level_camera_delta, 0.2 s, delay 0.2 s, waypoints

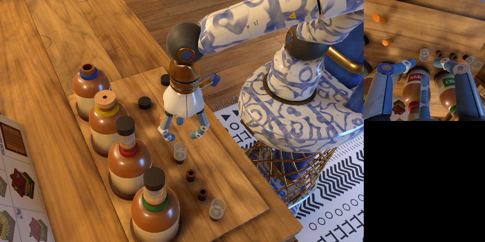R 28 598 475, 1 100 0, 15 -1 -99, 43, tips 0 -29 147, 25 15 147, -25 15 147. Base. Camera 744, 4 76 64, 100 -5 0

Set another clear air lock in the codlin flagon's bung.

R501525500500500500501t500498500i500500500m501499499
